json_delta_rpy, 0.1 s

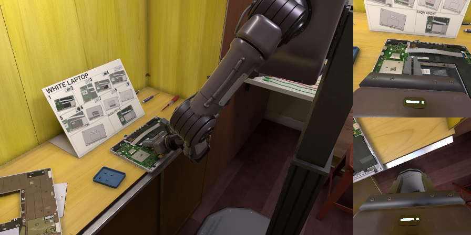R 324 -153 845, 16 -5 -99, -32 -95 0, 50. L 484 162 798, 89 -2 -45, -2 -100 0, 4. Base. Camera -65 881 1501, 42 -73 -54, -85 -52 5

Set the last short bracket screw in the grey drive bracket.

{"left": {"position": {"x": 0.5, "y": -3.1, "z": -0.3}, "grip": 0.05}}
